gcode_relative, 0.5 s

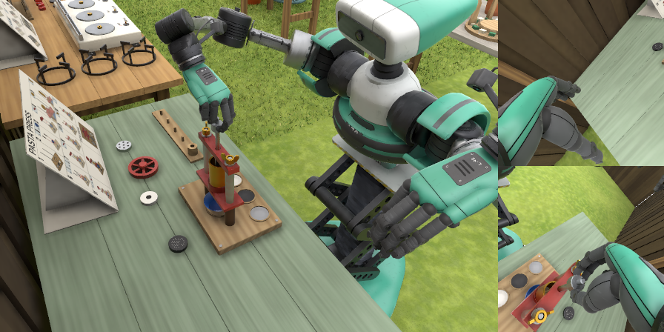R 511 -91 1072, 0 -1 -100, -27 96 -1, 20, tips 14 29 124, 24 63 125, 6 63 124, -10 40 61, -21 40 55. L 459 397 1186, 0 0 -100, -95 30 0, 96, tips 15 12 123, 21 -106 124, 4 -106 125, -13 -107 122, -28 -104 102. Base. Camera 836 561 1592, -40 -63 -67, -86 51 3

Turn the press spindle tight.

T1 G91 G1 X0.6 Y-0.1 Z-0.9 A0.0 B-0.2 C-58.6 S4.2
T1 M100 (thumb) 0.4 0.4 -0.9
T1 M100 (index) -0.5 -1.0 -0.9
T1 M100 (ring) 0.1 1.0 -2.4
T1 M100 (little) -1.2 0.9 -3.4
